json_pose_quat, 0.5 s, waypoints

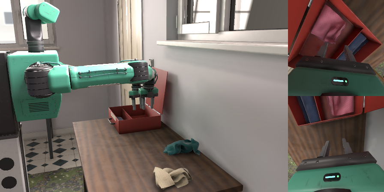R 650 99 186, 0 13 -99, 100 0 0, 43. L 648 290 132, 1 -13 -99, -90 -44 5, 56. Base. Camera 130 -1332 618, 32 92 -23, 94 -33 -2
{"right": {"position": [0.650, 0.099, 0.186], "rotation": [0.046, -0.705, -0.706, -0.046], "gripper": 0.043}, "left": {"position": [0.648, 0.290, 0.132], "rotation": [0.051, 0.848, -0.525, 0.038], "gripper": 0.056}, "base": [0.000, 0.000, 0.000]}

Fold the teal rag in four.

{"right": {"position": [0.671, 0.039, 0.186], "rotation": [0.045, -0.705, -0.706, -0.044]}, "left": {"position": [0.655, 0.282, 0.112], "rotation": [0.030, 0.927, -0.374, 0.014]}}
